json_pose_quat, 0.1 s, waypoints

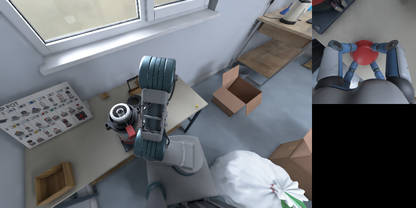R 339 84 28, 0 0 -100, 57 -82 0, 61, tips 0 -39 157, 40 0 157, 0 41 157, -40 0 157. Base. Camera 9 153 782, 53 -8 -84, -14 -99 0
{"arm": {"position": [0.339, 0.084, 0.028], "rotation": [0.002, -0.954, -0.298, 0.000], "gripper": 0.061, "thumb": [0.000, -0.039, 0.157], "index": [0.040, 0.000, 0.157], "middle": [0.000, 0.041, 0.157], "ring": [-0.040, 0.000, 0.157]}, "base": [0.000, 0.000, 0.000]}

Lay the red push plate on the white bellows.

{"arm": {"position": [0.339, 0.084, 0.050], "gripper": 0.046, "thumb": [0.000, -0.027, 0.153], "index": [0.021, 0.000, 0.150], "middle": [0.000, 0.020, 0.150], "ring": [-0.021, 0.000, 0.151]}, "base": [0.000, 0.000, 0.001]}
